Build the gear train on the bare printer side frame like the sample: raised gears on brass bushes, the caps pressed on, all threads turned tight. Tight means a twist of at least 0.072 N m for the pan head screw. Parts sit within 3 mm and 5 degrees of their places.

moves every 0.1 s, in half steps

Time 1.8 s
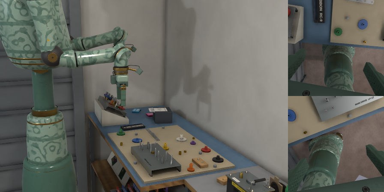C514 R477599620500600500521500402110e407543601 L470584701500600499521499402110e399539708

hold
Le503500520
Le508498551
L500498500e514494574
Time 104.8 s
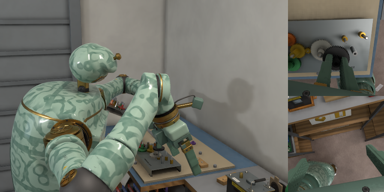C514 R529593450538591514534500406110e475579389 L519644598501600500508500400015e477585657

L500508500
L498510499
L498512499
L500512500
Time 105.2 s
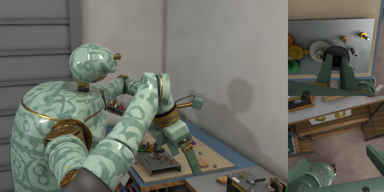C514 R529593450538591514534500406110e475579389 L519646597500600500508500400015e477585657

L499510502
L499510502
L498510499
L498510499
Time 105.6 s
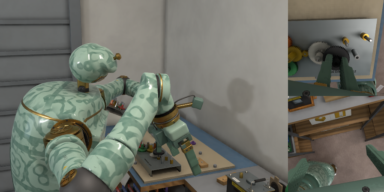C514 R529593450538591514534500406110e475579389 L519649597500600500508500400015e477586657

L500510500
L500512500
L500512500
L500510500
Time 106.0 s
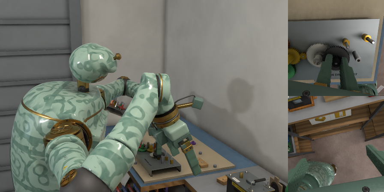C514 R529593450538591514534500406110e475579389 L519651597500600500508500400015e478587657

L500510500
L499510502
L499508502
L498506499
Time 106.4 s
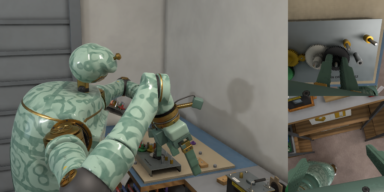C514 R529593450538591514534500406110e475579389 L519653598501600500508500400015e478588657

L500504500500500500510
L500500500500500500508
hold
hold
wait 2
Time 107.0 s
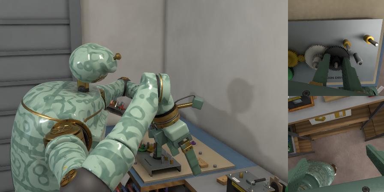C514 R529593450538591514534500406110e475579389 L519654598500600500508500400023e478588657

L500476500
L496452507
L484452541
L472464578
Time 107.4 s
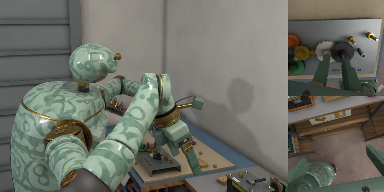C514 R529594450538591514534500406110e475579389 L517646603501600500508500400023e473586658

L466476597
L465484604
L467492604
L465498604e405520501
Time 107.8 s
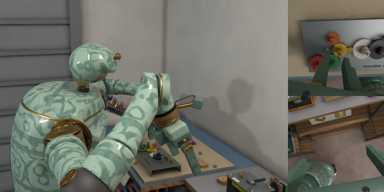C514 R529593450538591514534500406110e475579389 L510643625501600499508499400023e449588662

L465502605e415524495
L465506605e424524491
L465510605502500501500e435520487
L465516605e448520487
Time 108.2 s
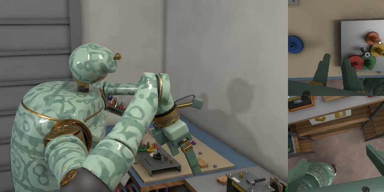C514 R529593450538591514534500406110e475579389 L502644647501600499508499400023e432593659

L465524604e454520488
L469530601e465518489
Re502500501 L471536588502500501500e476520490
L475542572e485520490
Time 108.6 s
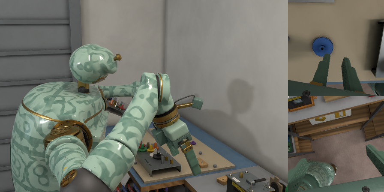C514 R529593450538591514534500406110e475579389 L496651667500600499508499400023e424598657

L483540552e494516495
L490532533e499512497
L495520515
hold
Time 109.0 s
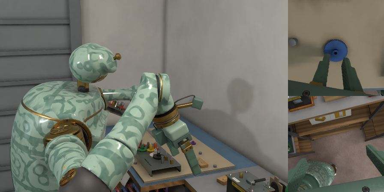C514 R529593450538591514534500406110e475579389 L494657672500600500508500400023e423600656

L499500502
hold
L500502500
L504516502
